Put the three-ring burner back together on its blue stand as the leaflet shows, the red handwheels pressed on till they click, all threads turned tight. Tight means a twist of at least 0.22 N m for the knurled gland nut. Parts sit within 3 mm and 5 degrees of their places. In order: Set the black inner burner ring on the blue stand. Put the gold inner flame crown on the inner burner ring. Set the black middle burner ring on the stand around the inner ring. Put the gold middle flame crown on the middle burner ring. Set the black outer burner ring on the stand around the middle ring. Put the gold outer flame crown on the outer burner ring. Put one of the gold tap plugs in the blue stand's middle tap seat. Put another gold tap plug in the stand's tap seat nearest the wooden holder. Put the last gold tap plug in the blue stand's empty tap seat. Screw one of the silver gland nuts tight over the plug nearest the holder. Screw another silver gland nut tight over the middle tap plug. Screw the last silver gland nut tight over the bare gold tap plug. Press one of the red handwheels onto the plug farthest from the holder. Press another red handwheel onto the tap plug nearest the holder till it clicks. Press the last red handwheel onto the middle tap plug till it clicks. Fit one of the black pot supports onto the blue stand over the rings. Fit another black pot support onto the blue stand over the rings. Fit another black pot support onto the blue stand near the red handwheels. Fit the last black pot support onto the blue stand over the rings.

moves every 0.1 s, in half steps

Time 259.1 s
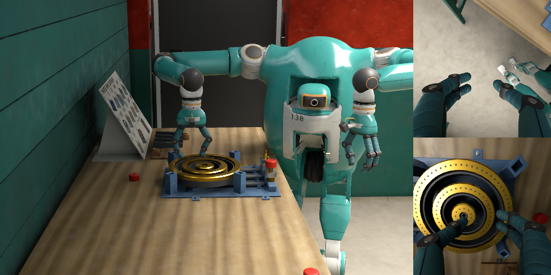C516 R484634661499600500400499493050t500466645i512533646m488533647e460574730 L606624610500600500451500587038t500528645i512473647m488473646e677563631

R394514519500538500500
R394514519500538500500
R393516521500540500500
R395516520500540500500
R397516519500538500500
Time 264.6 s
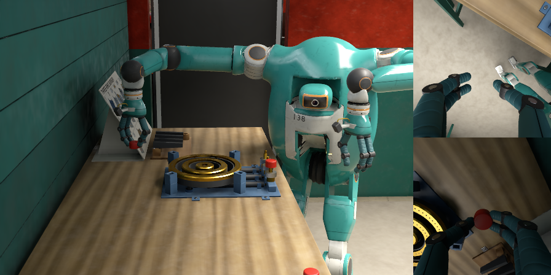C516 R440630679500600500416500554023t500480645i512521646m488519646e464569747 L601624608500600500458500591038t500528645i512473647m488473646e674563625

B502522451
B502525444
B502528437
B502531431
B503533426
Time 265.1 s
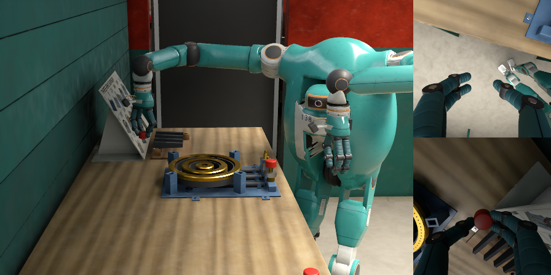C516 R444630706500600500429500570023t500480645i512521646m488519646e482569770 L587624605500600500477500597038t500528645i512473647m488473646e661563605

B504534422
B504535420
B503536418
B503537417
B504536418
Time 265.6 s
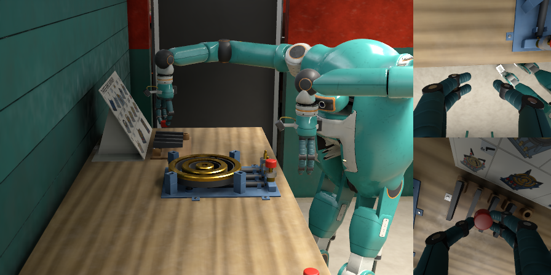C516 R462629748500600500456500590023t500480645i512521646m488519646e515569794 L565624605500600500510500600038t500528645i512473647m488473646e637563583

B504535420
B503534423
B503532427
B503530432
B502527438
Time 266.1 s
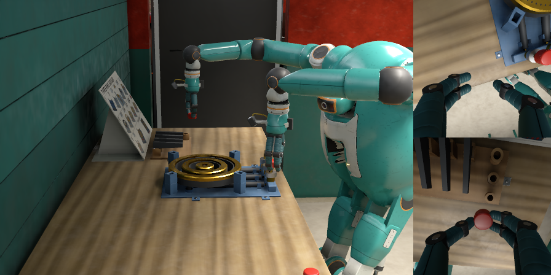C516 R487629777500600500482500598023t500480645i512521646m488519646e551569806 L547624611500600500536500593038t500528645i512473647m488473646e610563570

B502524445
B501521453
B501518461
B501514469
B500509478
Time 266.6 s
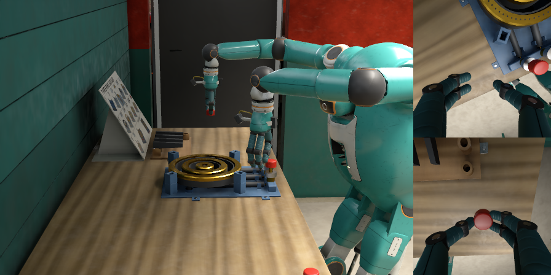C516 R503629789500600500497500600023t500480645i512521646m488519646e574569809 L537624616500600500550500587038t500528645i512473647m488473646e592563566

B500505488
hold
hold
hold
hold
hold
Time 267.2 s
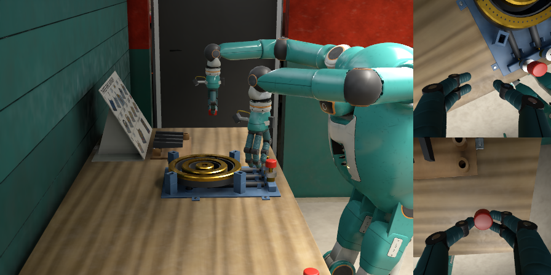C516 R505630790500600500498500600023t500480645i512521646m488519646e577569809 L537624617500600500551500586038t500528645i512473647m488473646e590563566

R502500495500498500500
R506500485500494500500
R513500466500488500500
R522498445500480500500
R532498421500472500500
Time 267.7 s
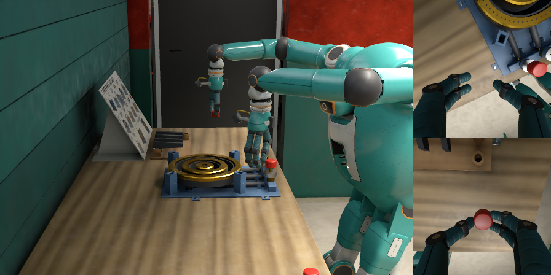C516 R508629781500600500486500599023t500480645i512521646m488519646e577569809 L537624617500600500551500586038t500528645i512473647m488473646e590563566

R538498407500466500500
R539500399500464500500
R539498399500464500500
R541498398499462498500
R541498398499462498500
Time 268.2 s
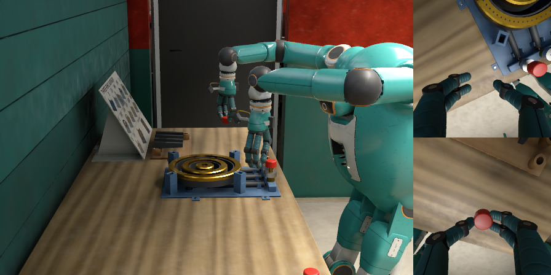C516 R519629754500600501454499589023t500480645i512521646m488519646e573571807 L537624617500600500551500586038t500528645i512473647m488473646e590563566

R541500398499464498500
R541500398497464499500e460516465
R541498398497464499500
R541498398500464500500
R542500398500464500500
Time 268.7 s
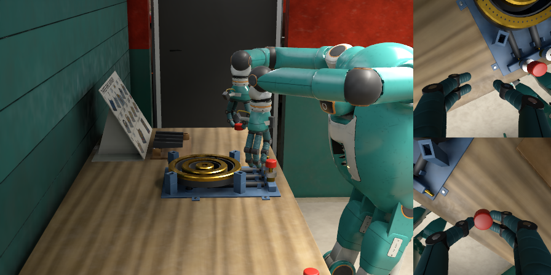C516 R530629727500600501427499568023t500480645i512521646m488519646e562577796 L537624617500600500551500586038t500528645i512473647m488473646e590562566

R541500398499464498500
R541498398499462498500
R540498397498462501500
R541498398498464501500
R541498398499464498500e458504409
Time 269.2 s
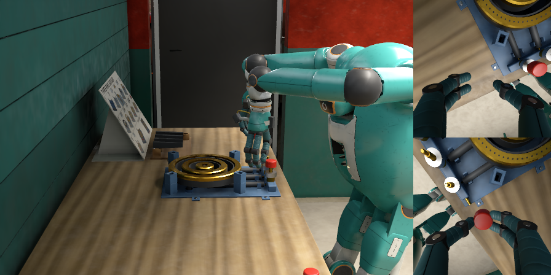C516 R541628700500600500408500540023t500480645i512521646m488519646e549583775 L537624617500600500551500586038t500528645i512473647m488473646e590562566

R540500401499464498500e462482409
R539502408500466500500e470482411
R531504427498474501500e482494428
R523508449500482500500
R511508474500490500500t500533483i500471487m500472487
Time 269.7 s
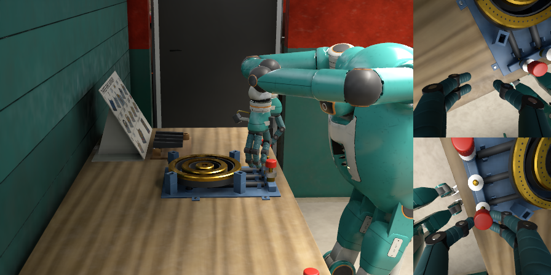C516 R549630680500600501401500516023t500480645i512521646m488519646e542581755 L537624617500600500551500586038t500528645i512473647m488473646e590563566

R503506489
hold
hold
hold
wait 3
R500502500
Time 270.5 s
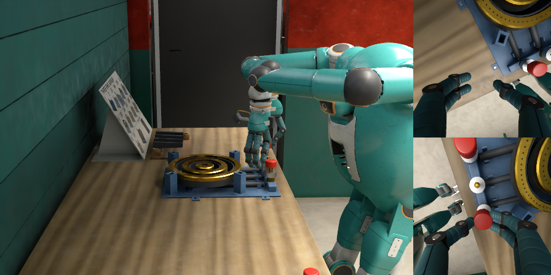C516 R549630680500600500401500516023t500480645i512521646m488519646e542581753 L537624617500600500551500586038t500528645i512473647m488473646e590563566

R498504501501500502500
R497506504502498504500
R497508504502498504500
R499510503504500503500
R500510500
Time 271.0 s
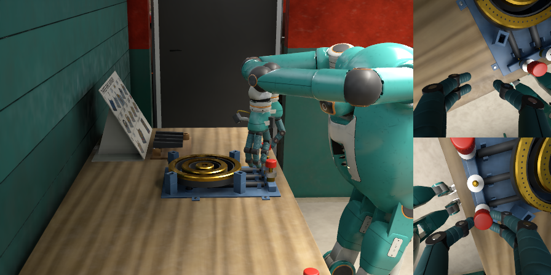C516 R549632680498600502401497515023t500480645i512521646m488519646e542582753 L537624617500600500551500586038t500528645i512473647m488473646e590563566

R498510501
R498510501
R500510500
R500510500
R500512500
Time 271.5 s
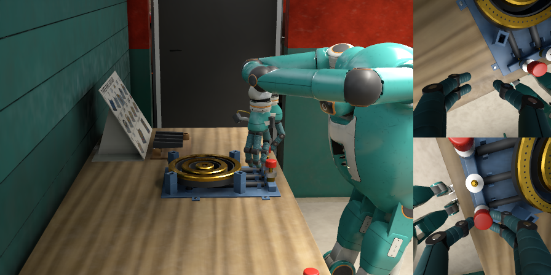C516 R549635680498600503401497515023t500480645i512521646m488519646e542583753 L537624617500600500551500586038t500528645i512473647m488473646e590563566

R500512500
R500510500
R500500500
hold
hold
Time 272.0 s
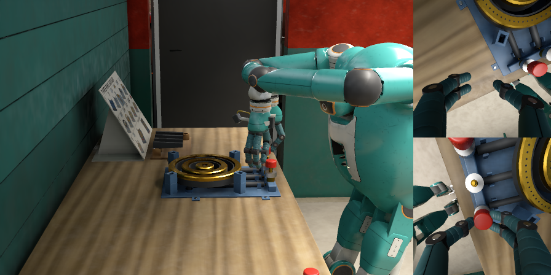C516 R549636681498600502401498515023t500480645i512521646m488519646e542584753 L537624617500600500551500586038t500528645i512473647m488473646e590563566

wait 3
R500506500
R500510500
R500514500
R500520500
R500522500
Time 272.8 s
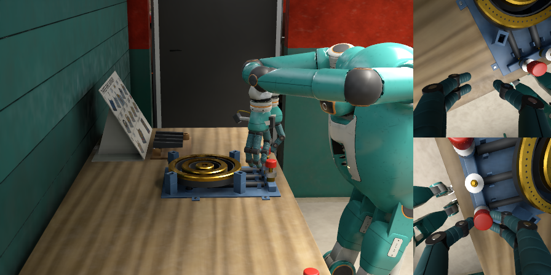C516 R549636680497600502401497515023t500480644i512521646m488519646e542584753 L537624617500600500551500586038t500528645i512473647m488473646e590563566

R500526500t500534481i500473488m500473488
R500526500
R500524500
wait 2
R497518499
R497512499
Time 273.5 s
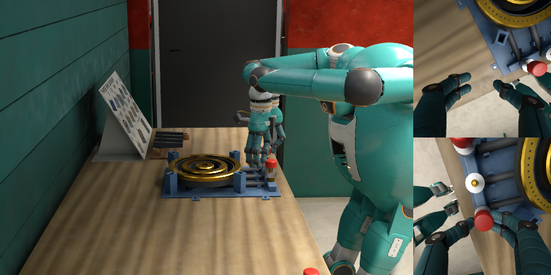C516 R549637680498600502401497515023t500481643i512521646m488520646e542585753 L537625617500600500551500586038t500528645i512473647m488473646e590563566

R497508499
R497506499
R497506499
R497506499
hold
hold
